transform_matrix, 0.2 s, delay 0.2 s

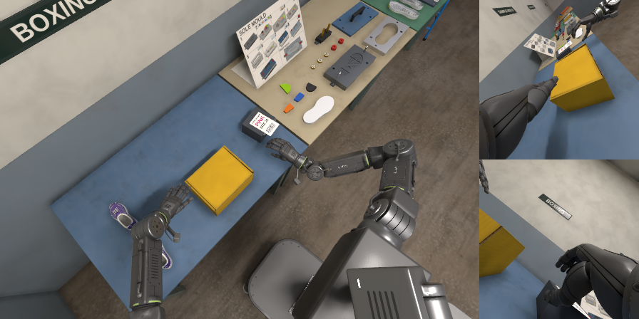R 497 -307 100, 82 11 -56, 56 5 83, 44, tips 12 11 104, 18 68 105, 3 68 106, -10 68 102, -23 70 92. L 594 122 154, 2 -5 -100, -36 93 -5, 26, tips 47 -87 63, 22 -122 80, 4 -129 85, -15 -122 82, -34 -103 72. Base. Camera 303 137 1084, 25 -30 -92, -76 -64 1
right matrix: -0.120 0.562 0.819 0.497 0.993 0.049 0.111 -0.307 0.022 0.826 -0.563 0.100; gripper: 0.044; thumb: 0.012 0.011 0.104; index: 0.018 0.068 0.105; middle: 0.003 0.068 0.106; ring: -0.010 0.068 0.102; little: -0.023 0.070 0.092
left matrix: -0.933 -0.360 0.018 0.594 -0.361 0.931 -0.052 0.122 0.002 -0.055 -0.998 0.154; gripper: 0.026; thumb: 0.047 -0.087 0.063; index: 0.022 -0.122 0.080; middle: 0.004 -0.129 0.085; ring: -0.015 -0.122 0.082; little: -0.034 -0.103 0.072
base: 0.000 0.000 0.000

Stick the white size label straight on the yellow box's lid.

right matrix: -0.096 0.507 0.857 0.516 0.995 0.044 0.086 -0.398 0.005 0.861 -0.509 0.082; thumb: 0.013 0.012 0.105; index: 0.018 0.067 0.105; ring: -0.010 0.069 0.102; little: -0.023 0.070 0.091
left matrix: -0.932 -0.361 0.021 0.594 -0.361 0.931 -0.051 0.122 -0.002 -0.055 -0.998 0.154; gripper: 0.025; middle: 0.004 -0.128 0.086; ring: -0.016 -0.123 0.081
